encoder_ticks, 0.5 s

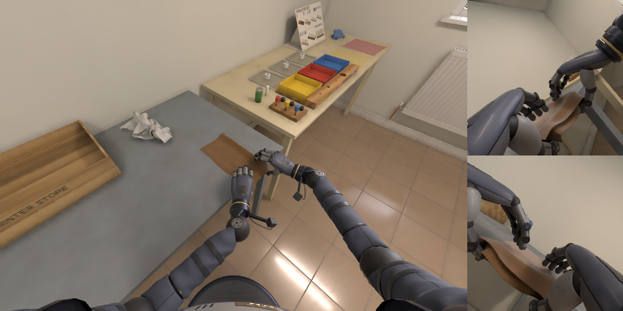R joints 21 23 -24 64 -56 47 77, 595 -115 0, 40 63 -67, 36 56 75, 62, tips 15 8 125, 21 85 125, 4 85 125, -13 85 121, -27 85 110. L joints 3 1 -48 88 -77 -41 82, 520 -54 6, 71 -9 -69, -69 9 -72, 53, tips 15 -13 124, 21 -81 125, 4 -81 125, -13 -79 122, -27 -81 110. Torso joints 719. Base. Head 0 50. Camera 127 0 626, 64 0 -77, 0 -100 0
2284,2307,1775,2776,1414,2586,2928,62,15,8,125,21,85,125,4,85,125,-13,85,121,-27,85,110,2082,2057,1507,3050,1170,1585,2986,53,15,-13,124,21,-81,125,4,-81,125,-13,-79,122,-27,-81,110,719,0,0,2048,2049,2617

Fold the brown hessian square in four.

2272,2323,1774,2810,1414,2575,2946,47,15,15,125,21,76,125,4,76,125,-13,76,122,-27,91,109,2094,2041,1507,3030,1170,1585,2984,42,15,-20,124,21,-76,125,4,-79,125,-13,-74,122,-27,-77,110,719,0,0,2048,2049,2617
